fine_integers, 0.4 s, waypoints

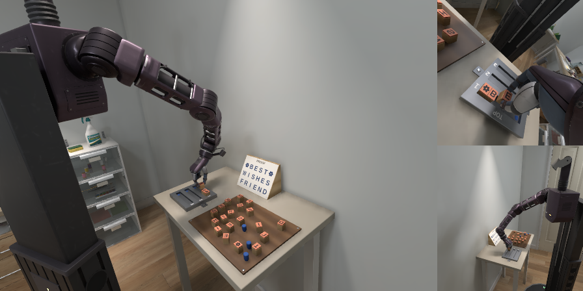R 378 -188 51, 0 0 -100, -87 50 0, 9, tips 13 24 104, 13 54 105, 6 38 53, -9 36 47, -18 35 43. Base. Camera -355 -658 491, 85 42 -30, 41 -91 -11
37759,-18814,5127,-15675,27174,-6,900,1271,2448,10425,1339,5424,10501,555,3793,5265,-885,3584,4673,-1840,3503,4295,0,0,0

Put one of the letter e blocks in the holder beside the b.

37815,-18912,2749,-15429,27261,125,0,1368,3598,10110,1476,4342,10192,557,3795,5257,-904,3607,4641,-1806,3500,4295,12,-21,4
